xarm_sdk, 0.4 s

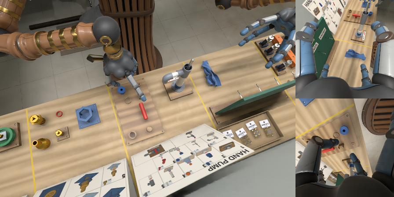R 524 -40 156, 9 7 -99, -56 83 1, 58, tips 0 -39 179, 146 0 157, 1 39 179, -146 0 157. L 501 540 280, 44 -68 -59, -43 -73 53, 195, tips 0 110 179, 110 0 179, 0 -110 179, -110 0 179. Camera 855 15 816, -32 6 -95, 11 99 3
right.set_servo_cartesian([524.4, -40.2, 155.9, 179.4, 6.8, -146.2])
right.set_gripper_position(252)
right.move_thumb(0.0, -38.8, 178.8)
right.move_index(145.9, 0.0, 157.2)
right.move_middle(0.5, 38.8, 178.6)
right.move_ring(-145.9, -0.1, 157.5)
left.set_servo_cartesian([500.9, 540.0, 279.7, 138.1, -38.0, -1.5])
left.set_gripper_position(850)
left.move_thumb(0.0, 109.7, 178.8)
left.move_index(109.9, 0.0, 178.8)
left.move_middle(0.0, -109.8, 178.8)
left.move_ring(-109.8, 0.0, 178.8)

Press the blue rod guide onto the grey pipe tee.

right.set_servo_cartesian([530.7, -69.7, 109.0, 179.8, 0.5, -146.6])
right.move_thumb(0.0, -38.9, 178.8)
right.move_middle(0.5, 38.9, 178.6)
right.move_ring(-145.4, -0.1, 158.1)
left.set_servo_cartesian([500.9, 540.2, 279.7, 138.1, -37.9, -1.5])
